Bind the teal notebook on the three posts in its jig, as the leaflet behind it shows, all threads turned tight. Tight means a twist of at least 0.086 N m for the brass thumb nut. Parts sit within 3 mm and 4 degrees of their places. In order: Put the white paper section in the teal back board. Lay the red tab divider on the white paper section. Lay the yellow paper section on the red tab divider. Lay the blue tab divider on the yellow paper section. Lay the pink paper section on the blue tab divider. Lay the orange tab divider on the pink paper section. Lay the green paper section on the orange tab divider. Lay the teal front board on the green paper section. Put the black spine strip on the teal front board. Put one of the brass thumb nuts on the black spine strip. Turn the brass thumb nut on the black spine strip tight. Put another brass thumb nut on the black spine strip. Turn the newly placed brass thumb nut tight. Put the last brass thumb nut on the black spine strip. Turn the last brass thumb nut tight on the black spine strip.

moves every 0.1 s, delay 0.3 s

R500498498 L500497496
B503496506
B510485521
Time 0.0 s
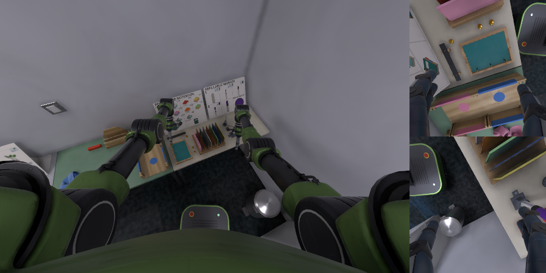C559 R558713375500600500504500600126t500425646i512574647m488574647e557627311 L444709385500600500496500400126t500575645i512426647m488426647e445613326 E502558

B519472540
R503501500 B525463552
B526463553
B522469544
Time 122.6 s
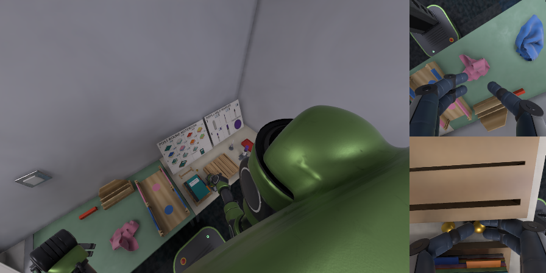C550 R515763347500600500565500424009t500487629i512511630m488514631e539658264 L376682252500600500400500495032t500525645i512476647m488476647e456658202 E461550

R501498498
R501492498
R501482498
R500472499
R498462498
R496457495500496500500
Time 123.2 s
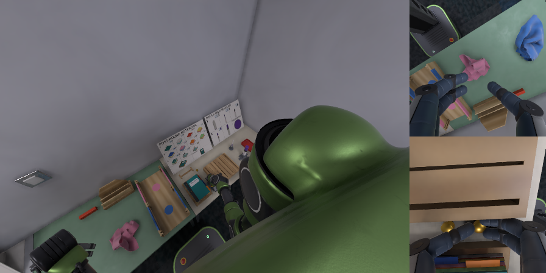C550 R516762346501600500565500424008t500487629i512511630m488514631e539658262 L376682252500600500400500495032t500525645i512476647m488476647e456658202 E461550

R492460492500478500500
R489468488499457500500
R486478487499439500500
R485485487500430500500
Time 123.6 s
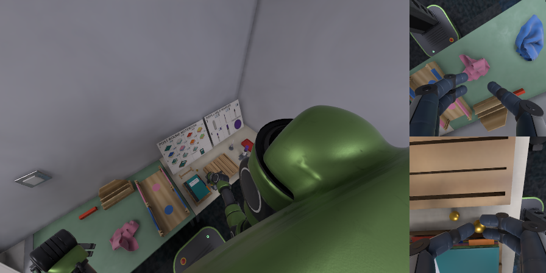C550 R515751346501600500566500425008t500487629i512511630m488514632e540657256 L376682252500600500400500495032t500525645i512476647m488476647e456658202 E461550

R485491488500426501500
R486494489499425501500
R487496488499424501500
R487496488498424501500
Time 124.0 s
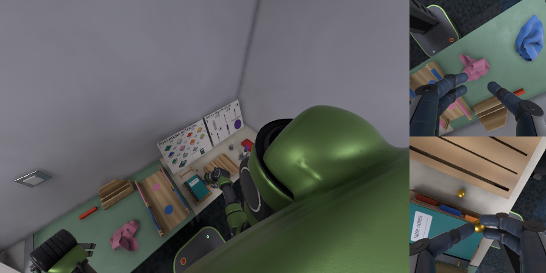C550 R511744342502600500597498477008t500487629i512511630m488514632e539657259 L376682252500600500400500495032t500525645i512476647m488476647e456658202 E461550

R487496488498424501500
R487496488499424500500
R488496487504424500500
R488496486509425501500
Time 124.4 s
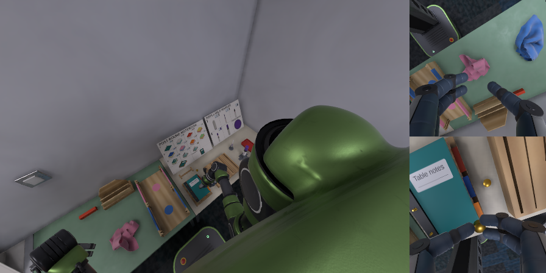C550 R506743338501600502583498556008t500487629i512511630m488514632e538658269 L376682252500600500400500495032t500525645i512476647m488476647e456658202 E461550

R489496485511425502500i500498499m500495497
R489496485511425500500
R488496486510425497500
R488496487507425495500
